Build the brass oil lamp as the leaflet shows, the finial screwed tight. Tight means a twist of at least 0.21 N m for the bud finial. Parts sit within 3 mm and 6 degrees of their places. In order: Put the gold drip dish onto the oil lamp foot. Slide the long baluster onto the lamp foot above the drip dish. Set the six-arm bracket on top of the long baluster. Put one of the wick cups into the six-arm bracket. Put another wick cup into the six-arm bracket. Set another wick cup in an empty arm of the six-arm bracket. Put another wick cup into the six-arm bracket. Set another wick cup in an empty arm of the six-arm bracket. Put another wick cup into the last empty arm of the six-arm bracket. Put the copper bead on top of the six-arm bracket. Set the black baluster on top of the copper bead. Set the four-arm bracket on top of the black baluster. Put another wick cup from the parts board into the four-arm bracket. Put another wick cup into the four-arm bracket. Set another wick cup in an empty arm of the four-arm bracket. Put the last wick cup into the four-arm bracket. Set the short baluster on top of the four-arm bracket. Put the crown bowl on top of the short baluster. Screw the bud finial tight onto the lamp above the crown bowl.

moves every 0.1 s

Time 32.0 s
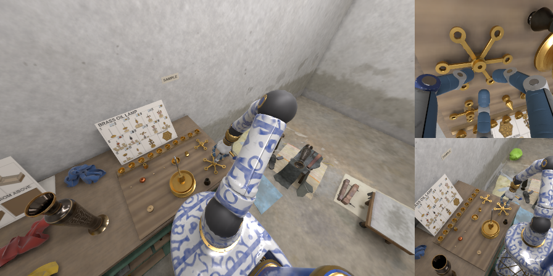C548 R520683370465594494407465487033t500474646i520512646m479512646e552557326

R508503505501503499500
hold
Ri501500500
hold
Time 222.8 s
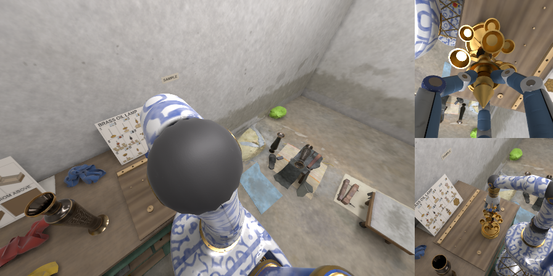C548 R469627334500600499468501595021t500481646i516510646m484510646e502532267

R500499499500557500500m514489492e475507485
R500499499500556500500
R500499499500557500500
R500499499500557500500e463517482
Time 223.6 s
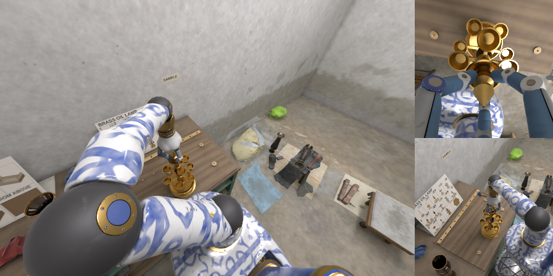C548 R469627334500600500598501519021t500481646i517510646m485510646e474545255

R499499499500556500500
R500499500500556500500e465529496
R499499500500556500500t500512495i484492492m513488492
R499499500500556500500t500513494i484492491m513488491
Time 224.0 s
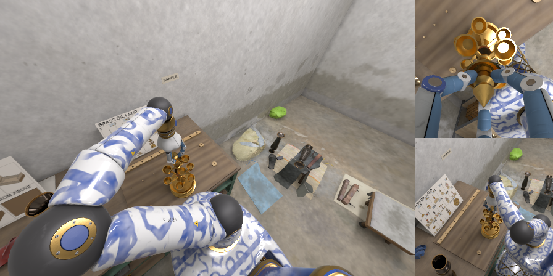C548 R469627334499600500579501439021t500481646i517510646m485510646e459558254

R500499500500556500500e471532503
R500499500500556500500
R500499500500554500500
R500499500500545500500e483526508
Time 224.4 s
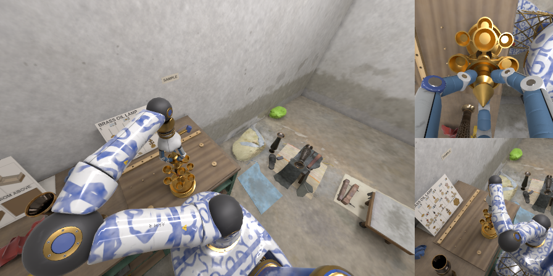C548 R469627334499600501518501402021t500481646i517510645m485509646e448571256

R500499500499532500500
R500499500499517500500
hold
Rt500514493i484491491m514487491
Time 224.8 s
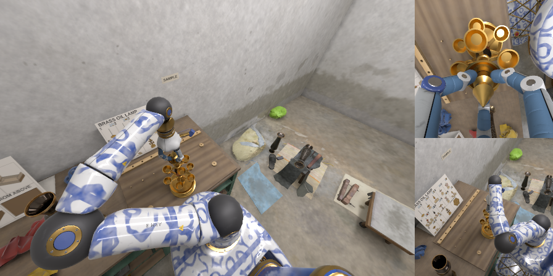C548 R469627334500600500487500401021t500481646i516509645m485509646e444576258

hold
Rt500511495i487493494m511490494
R500499500500499500500t500504498i496498498m504497498
R500499500500496500500t500499500i501500500m500501500
R500499500500487500500t500499500i501501500m499501500
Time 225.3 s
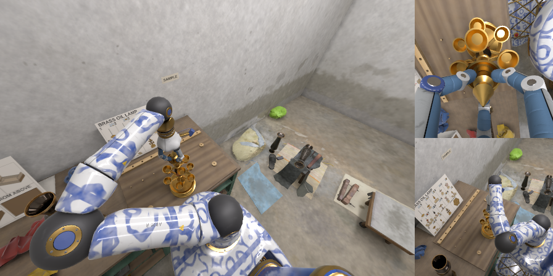C548 R469627334500600500493500400024t500479646i518510646m484510646e445575257

R500499500500475500500t500498500i501501500m499501500
R500500500500461500500t500498500i502501500m498501500e514480493
R500500500500449500500t500496500i503501500m497502500
R500500500500444500500t500497500e523470493
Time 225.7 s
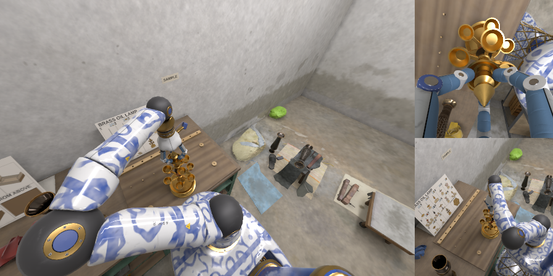C548 R469627334500600500553500415030t500476646i520511646m481511646e451566255

R501499500501443500500i502501500m497502500
R500499500501443500500t500499500m497501500
R500500499500444500500i501501500e530471499
R500500500500444500500t500499500i501501500m498501500
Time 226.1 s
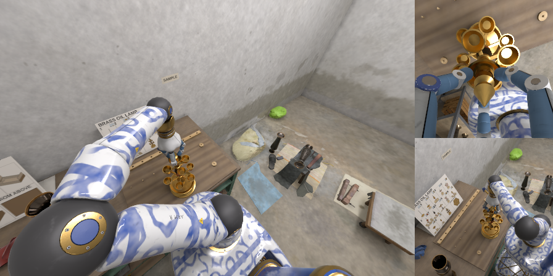C548 R469627334500600500599500484035t500474646i522512646m478513646e463553254

R500499500500443500500
R500499500500443500500e536475506
R500500500500444501500
R500500500500444501500
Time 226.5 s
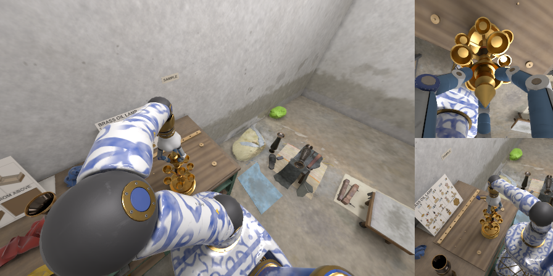C548 R469627334499600499576501565036t500474646i522513646m477513646e479541257

R501499500500444500500e536481513
R500499500501444500500
R499500500501443500500
R500500501500444500500e530489516
